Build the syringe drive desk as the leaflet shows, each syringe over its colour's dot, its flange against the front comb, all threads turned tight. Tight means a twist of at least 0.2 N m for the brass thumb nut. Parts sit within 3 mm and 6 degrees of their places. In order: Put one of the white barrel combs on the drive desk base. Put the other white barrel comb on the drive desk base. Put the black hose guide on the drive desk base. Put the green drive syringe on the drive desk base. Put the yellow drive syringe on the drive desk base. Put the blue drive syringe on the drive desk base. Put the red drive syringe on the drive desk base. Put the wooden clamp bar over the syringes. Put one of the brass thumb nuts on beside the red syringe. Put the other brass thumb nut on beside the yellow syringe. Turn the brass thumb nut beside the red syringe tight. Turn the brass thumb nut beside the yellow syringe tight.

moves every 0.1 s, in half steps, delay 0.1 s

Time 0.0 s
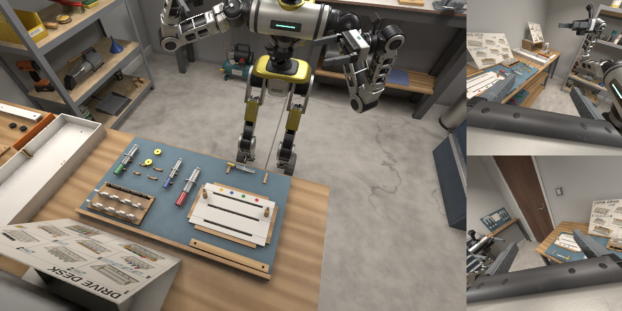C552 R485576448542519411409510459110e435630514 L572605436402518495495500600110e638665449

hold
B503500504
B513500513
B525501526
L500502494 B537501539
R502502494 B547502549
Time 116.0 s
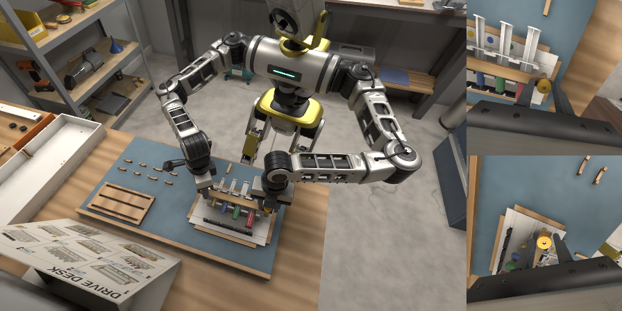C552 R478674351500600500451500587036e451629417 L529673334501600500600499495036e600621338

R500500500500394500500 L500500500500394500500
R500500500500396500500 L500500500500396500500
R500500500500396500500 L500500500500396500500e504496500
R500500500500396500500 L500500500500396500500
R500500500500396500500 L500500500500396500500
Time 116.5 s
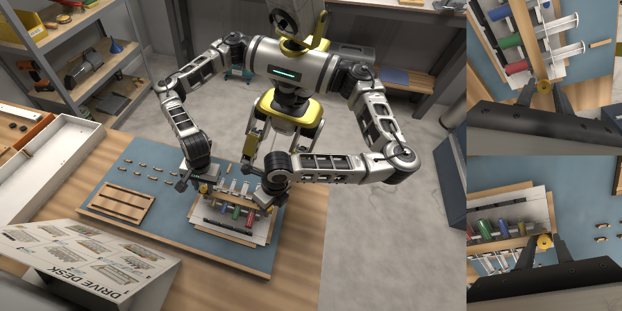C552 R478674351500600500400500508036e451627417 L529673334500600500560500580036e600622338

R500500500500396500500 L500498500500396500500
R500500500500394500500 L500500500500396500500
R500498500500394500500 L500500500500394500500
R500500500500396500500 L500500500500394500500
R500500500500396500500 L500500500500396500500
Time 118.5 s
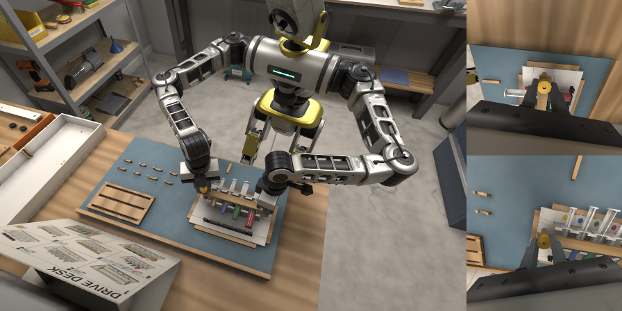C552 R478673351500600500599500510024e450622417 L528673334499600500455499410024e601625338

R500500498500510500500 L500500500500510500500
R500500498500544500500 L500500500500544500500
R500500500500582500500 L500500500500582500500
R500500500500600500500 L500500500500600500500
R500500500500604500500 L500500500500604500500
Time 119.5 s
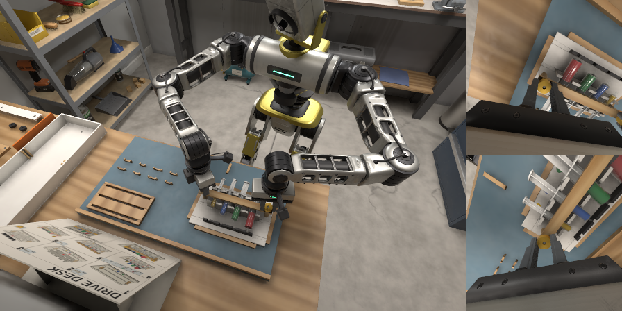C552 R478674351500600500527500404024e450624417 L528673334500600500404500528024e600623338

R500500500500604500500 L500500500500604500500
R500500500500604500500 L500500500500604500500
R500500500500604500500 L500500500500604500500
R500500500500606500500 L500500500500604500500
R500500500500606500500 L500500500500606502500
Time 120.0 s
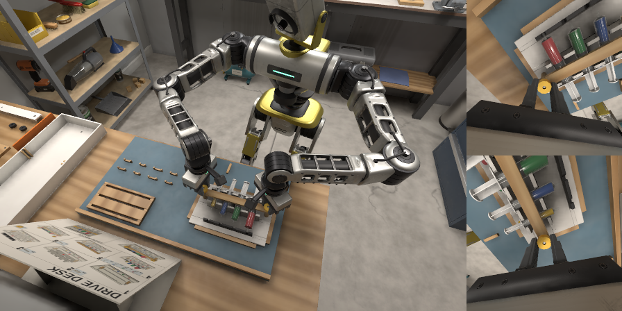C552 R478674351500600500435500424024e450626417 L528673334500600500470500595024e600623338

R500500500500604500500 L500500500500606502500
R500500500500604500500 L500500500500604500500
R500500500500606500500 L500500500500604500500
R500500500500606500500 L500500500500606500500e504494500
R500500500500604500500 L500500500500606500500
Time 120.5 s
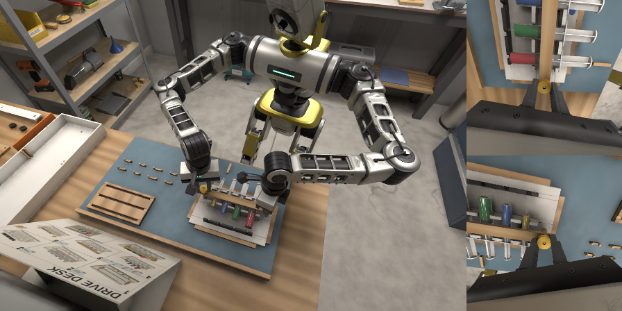C552 R478674351500600500401500512024e451628417 L528673334501600500563500578024e600622338

R502500500500604500500 L500500500500604500500
R502500500500604500500 L500500500500604502500
R502500500500604500500 L500500500500604502500
R500500500500604500500 L500502500500604500500
R500500500500606500500 L500502500500606500500
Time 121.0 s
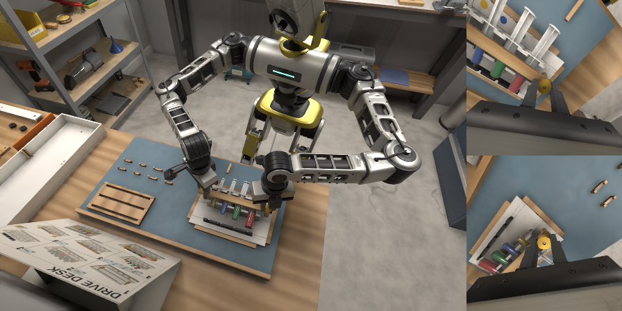C552 R478674351500600500455500589024e451630417 L529673334500600500600500491024e600621338

R500500500500606500500 L500502500500606500500
R502500500500604500500 L500502500500604500500
R502500500500604500500 L500502500500604500500
R502500500500598500500 L500502500500598500500
R500500500500562500500 L500502500500562500500
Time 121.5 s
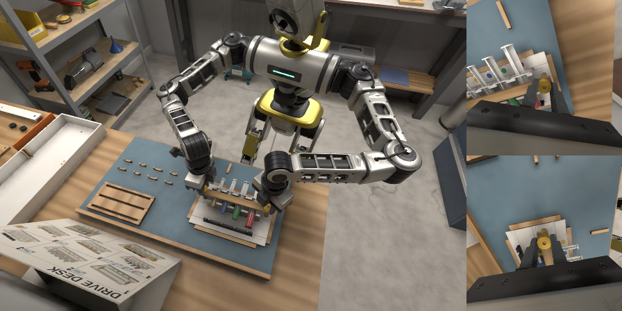C552 R478674351500600500549500587024e452633417 L529673334500600499548499412024e601621338

hold
hold
hold
R500500500500500500512 L500502500500500500512
R500500500500492500500 L500502500500492500500
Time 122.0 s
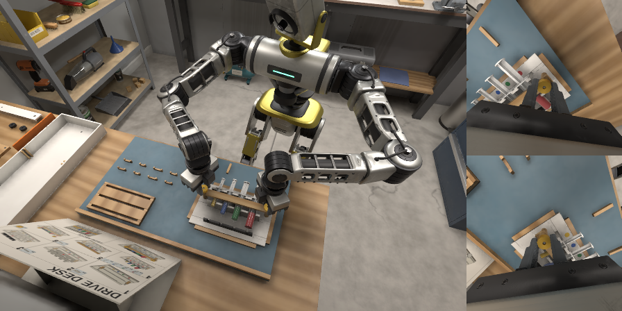C552 R478674351500600500564500577024e452633417 L529673334500600499531499405025e601621338

R500500500500456500500 L500500500500456500500e502494500
R500500500500418500500 L500498500500418500500
R500500500500400500500 L500498500500400500500
R500500498500396500500 L500500500500396500500
R500500500500396500500 L500500500500394500500
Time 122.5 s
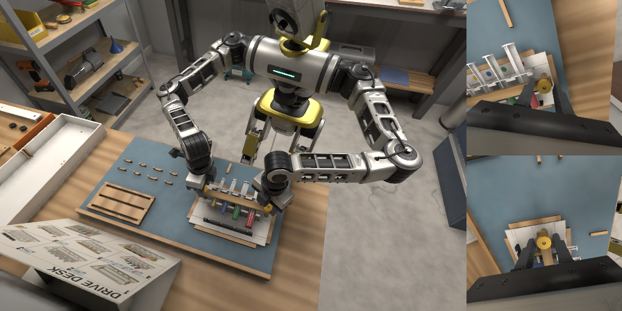C552 R478674351500600500508500600036e452631417 L529673334500600500580500440036e600621338

R500500500500396500500 L500500500500394500500
R500500500500394500500 L500500500500396500500
R500500500500394500500 L500500500500396500500
R500500500500396498500 L500500500500396500500
R500500500500396498500 L500500500500396500500
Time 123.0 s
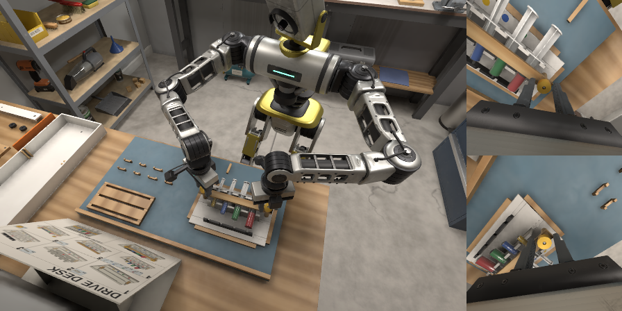C552 R478674351500600500421500562036e451628417 L529674334501600500594500533036e600622338

R500500500500396500500 L500500500500396500500e502498500
R500500500498396500500 L500500500500394500500
R500500500500394500500 L500500500500394500500
R500500500500394500500 L500500500500396500500
R500500500500396500500 L500500500500396500500
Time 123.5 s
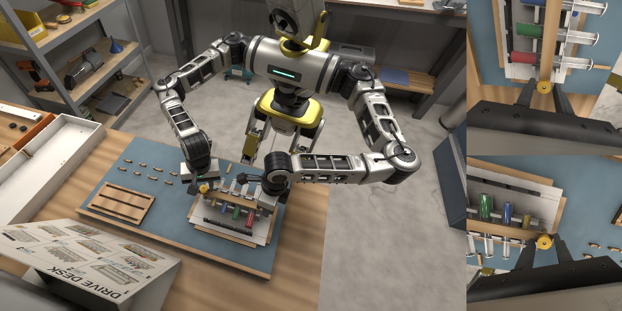C552 R478674351500600500405500469036e451626417 L528673334500600500524500597036e600622338

R500500500500396500500 L500500500500396500500
R500500500500396500500 L500500500500396500500
R500500500500396500500 L500500500500396500500
R500500500500396500500 L500500500500396500500e502498500
R500500500500396500500 L500500500500394500500
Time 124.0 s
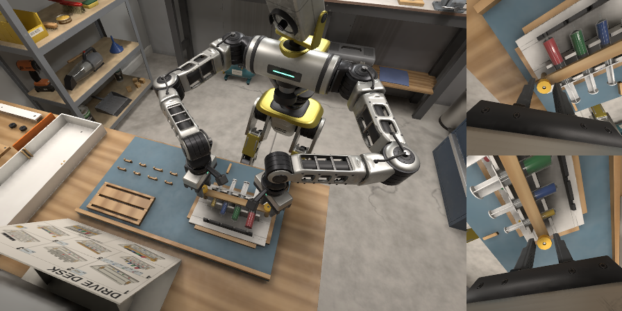C552 R478674351500600500473500404036e450625417 L528673334500600500433499574036e601623338

R498500500500396500500 L500500500500394498500
R498500500500394500500 L500500500500396498500
R500500500500394500500 L500500500500396500500
R502500500500396500500 L500500500500396500500
R500500500500396500500 L500500500500396500500
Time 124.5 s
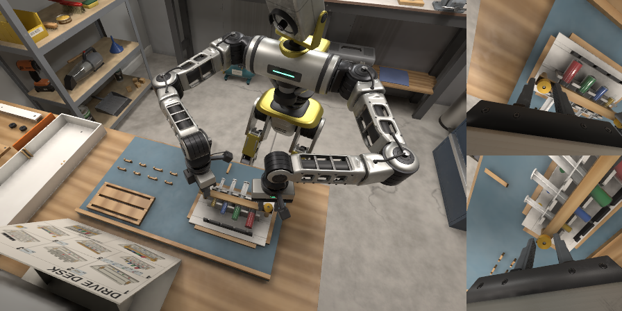C552 R478674351500600499565500424036e450623417 L529673334500600500401500486036e600624338

R500500500500396500500 L500500500500396500500
R500500500500396500500 L500500500500394500500
R500500500500402500500 L500502500500402500500
R500500500500438500500 L500502500500440500500e502498500
R500500500500478500464 L500500500500478500464
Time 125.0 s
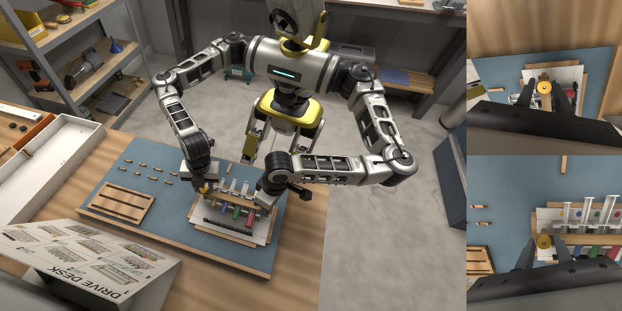C552 R478674351500600499600500506036e449622417 L528674334500600500452500413036e601625338

hold
hold
R500500500500502500500 L500500500500502500500
R500500500500510500500 L500500500500510500500
R500500500500544500500 L500500500500544500500
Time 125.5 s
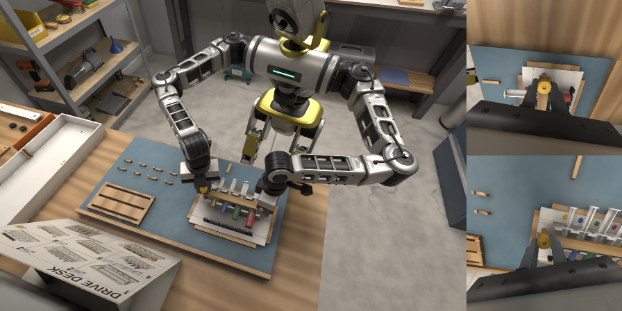C552 R478674351500600499600500509024e449622417 L528674334500600500454499411024e601625338

R500500500500582500500 L500500500500582500500
R500500500500600500500 L500500500500600500500
R500500500502604500500 L500500500500604500500
R500500500502604500500 L500500500500604500500
R500500500500604500500 L500500500500604500500
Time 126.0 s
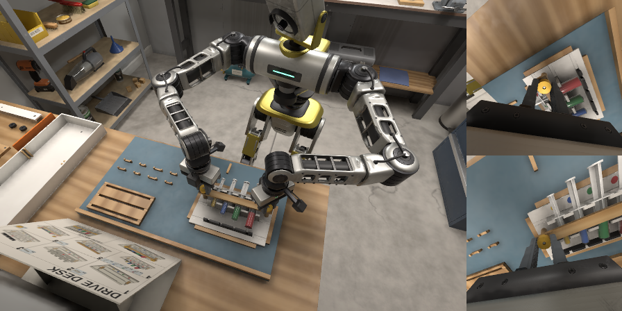C552 R478674351500600500576500435024e450623417 L528674334500600500404500471024e601624338

R500500500500604500500 L500500500500604500500
R500500500500606500500 L500500500500604500500
R500500500500606500500e504510496 L500500500500606500500
R500500500500604500500 L500500500500606500500
R500500500500604500500 L500500500500604500500
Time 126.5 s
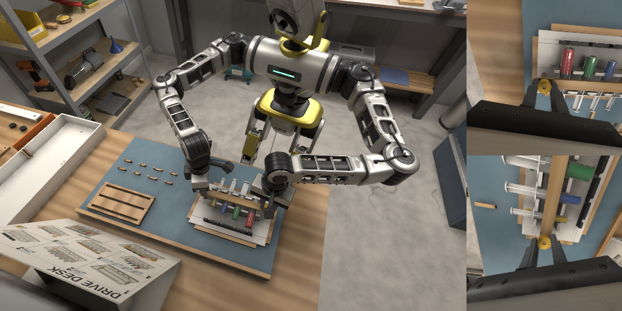C552 R478674351500600500488500401024e450625417 L529674334500600500423500563024e600623338

R500500500500604500500 L500500500500604500500
R500500500500606500500 L500500500500606500500
R500500500500606500500 L500500500500606500500e504492500
R500500500500604500500 L500500500500604500500
R500500500500604500500 L500500500500604500500
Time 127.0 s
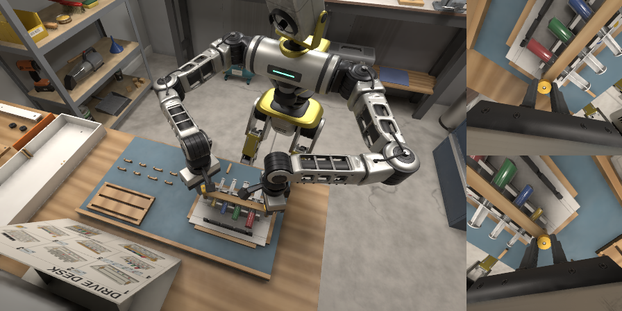C552 R478674351500600500411500455024e450627417 L529674334500600500510500600024e600622338

R500500500500604500500 L500500500500604502500
R500500500500606500500 L500500500500604502500
R500500500500606500500 L500500500500606500500
R500500500500604500500 L500500500500606500500
R500500498500604500500 L500500500500604500500
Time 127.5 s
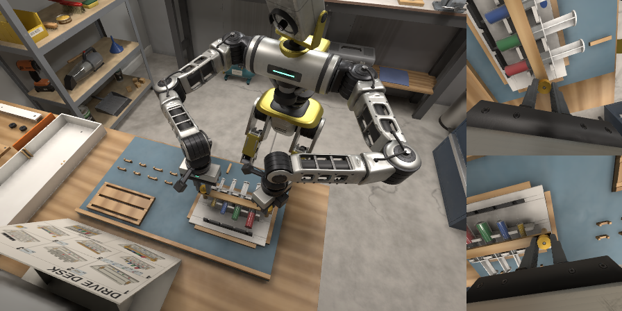C552 R478674351500600500413500549024e451628417 L529674334500600500588500547024e600622338

R500500498500604500500 L500500500500604500500
R500500500500604500500e504516500 L500500500500604500500
R500500500500606500500 L500500500500606500500
R500500500500606500500 L500500500500606500500
R500500500500604500500 L500500500500604500500
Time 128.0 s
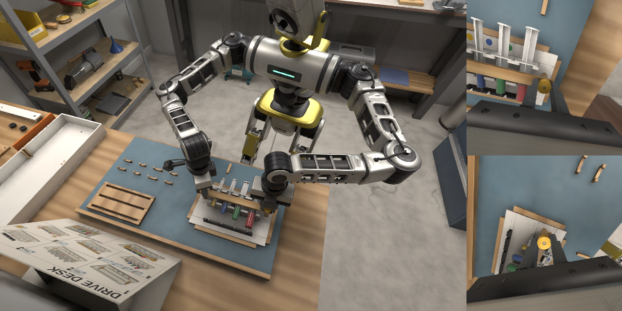C552 R478674351500600500493500600024e452632417 L528674334500600500588500453024e600621338

R500500500500604500500 L500500500500604500500
R500500500500598500500 L500500500500598500500
R500500500500562500500 L500500500500562500500
hold
hold
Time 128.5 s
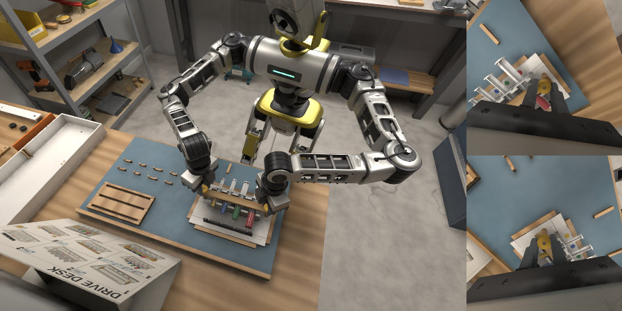C552 R478674351500600500563500577024e452633417 L528674334500600500532499405024e600621338

R500500500500500500500
L500500500500500500512
hold
L500500500500492500500e504492500
L500500500500456500500
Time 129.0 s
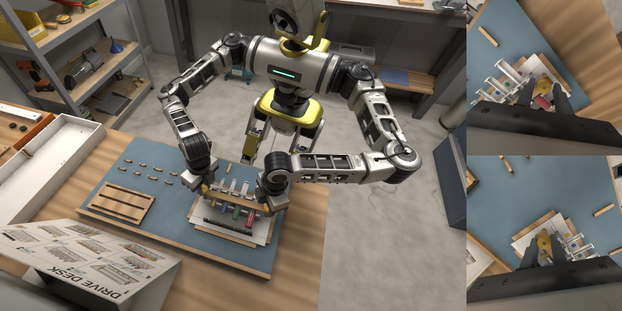C552 R478674351500600500564500577024e452633417 L528674334500600500534500406036e600621338

R500500500500500500512 L500500500500418500500
L500500500500400500500
R500500500500492500500 L500500500500396500500
R500500500500456500500 L500500500500394500500
R500500500500418500500 L500502500500396500500
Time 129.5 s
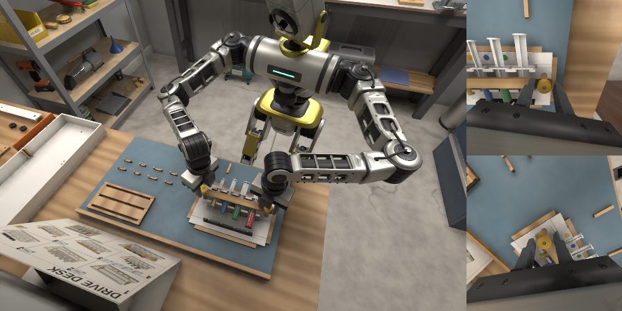C552 R478674351500600500552500585036e452633417 L528674334500600500594500466036e600621338

R500500500500400500500 L500502500500396500500
R500500500500396500500 L500500500500396500500
R500500500500396500500 L500498500500396500500
R500500500500396500500 L500500500500394500500
R500500500500394500500 L500500500500394500500
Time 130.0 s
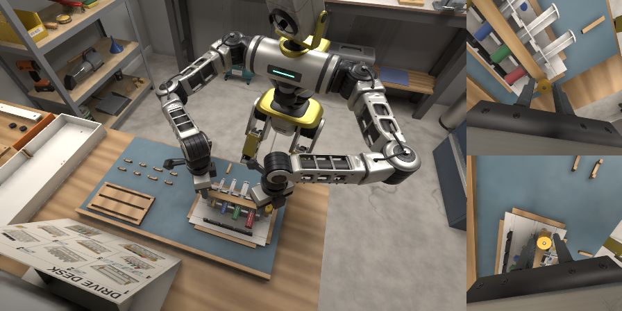C552 R478674351500600501460499592036e451630417 L528674334501600500580500560036e600622338

R500500500500394500500 L500500502500396500500e502496500
R500500500500396500500 L500500502500396500500
R500500500500396500500 L500500500500396500500
R500500500500396500500 L500500498500396500500
R500500500500396498500 L500500500500396500500
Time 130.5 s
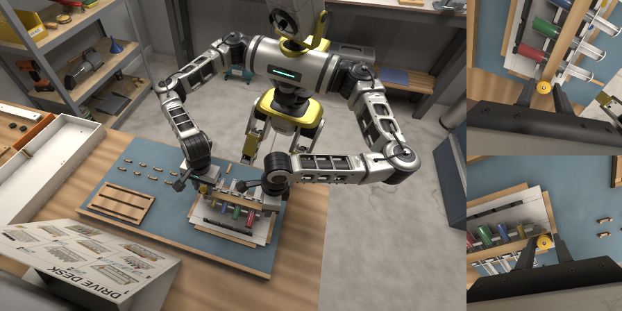C552 R478674351499600501402499518036e451628417 L528674334500600500496500600036e600622338

R500500500500396498500 L500500500500394500500
R500500500500394500500 L500500500500394500500
R500500500500394500500 L500500500500396500500
R500500500500396500500 L500500500500396500500
R500500500500396500500 L500500500500396500500
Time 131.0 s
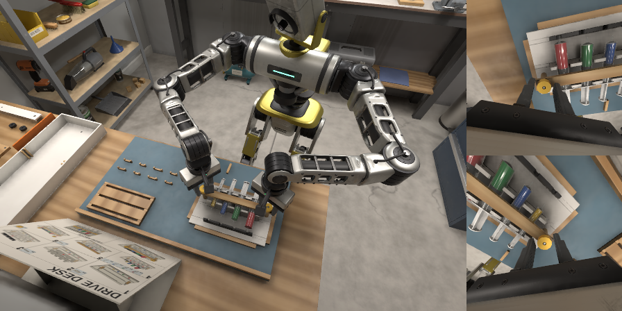C552 R478674351500600500431500428036e450626417 L528674334500600500414499552036e601624338

R500500500500396500500 L502500500500396498500
R500500500500396500500 L502500500500396498500
R500500500500402500500 L498500500500402500500e502498500
R500500500500438500500 L498500500500438500500
R500500500500478500464 L500500500500478500464
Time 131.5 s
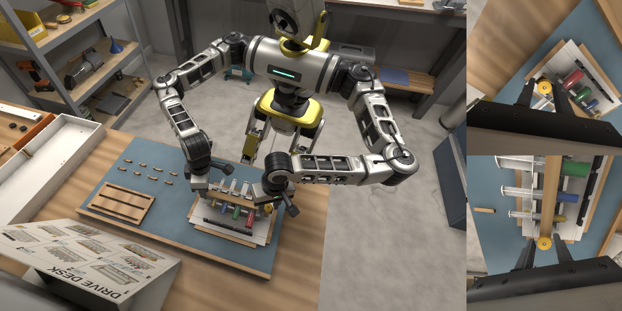C552 R478674351499600500509500400036e450625417 L528674334500600500405500470036e600624338

hold
R500500500500502500500
L500500500500502500500
R500500500500510500500 L500500500500510500500
R500500500500544500500 L500500500500544500500
